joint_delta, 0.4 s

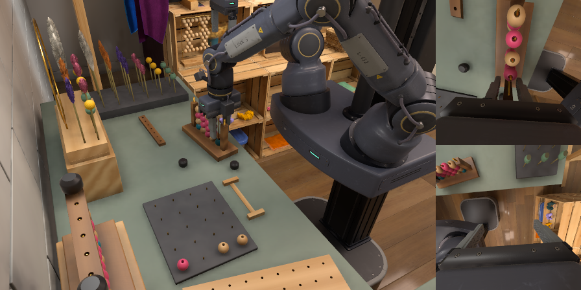R joints 15 -19 -13 116 -23 74 -23, 231 -403 252, 0 0 -100, 0 -100 0, 110. L joints -36 57 13 91 -32 53 -12, 381 -123 71, 0 0 -100, -99 -17 0, 34. Torso joints 481. Base. Camera 737 580 612, -36 -72 -60, -90 44 1

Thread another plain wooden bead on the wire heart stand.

R500501500502500498501500 L545393537529518577456500 T501 B500500500
